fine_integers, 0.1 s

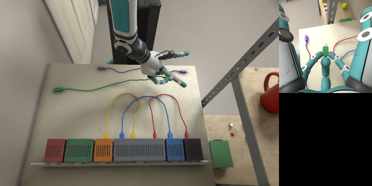R 408 53 90, 25 65 -72, 34 -76 -56, 91, tips 0 -124 123, 112 -36 129, 10 10 145, 13 -17 93, -13 -7 145. Base. Camera 768 -174 756, -41 13 -90, 19 98 6
40813,5254,9049,-24076,-3117,-4624,9068,0,-12450,12296,11165,-3597,12935,1012,1040,14540,1266,-1678,9325,-1291,-670,14523,0,0,0

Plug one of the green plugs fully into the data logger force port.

42036,4170,10140,-24377,-1212,-5350,7575,0,-12418,12242,11161,-3592,12942,-181,63,13659,1264,-1670,9320,-10,69,13674,12,-1,-1
